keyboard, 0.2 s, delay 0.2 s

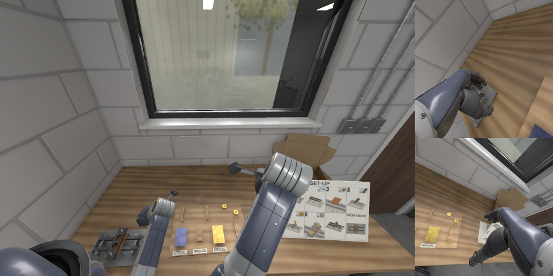R 174 404 308, 0 100 0, 31 0 95, 96, tips 15 -12 123, 21 106 124, 4 106 125, -13 107 122, -28 104 102. L -265 695 372, -3 100 -1, 90 2 -44, 50, tips 15 -17 125, 23 -82 126, 6 -80 126, -10 -40 66, -21 -39 60. Base. Camera 802, 0 51 86, 100 0 0

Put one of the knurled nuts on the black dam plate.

L> d49 w19 e8 x11 thumb 1 -5 -1 index 0 2 0 middle 0 4 0 little 0 0 -1
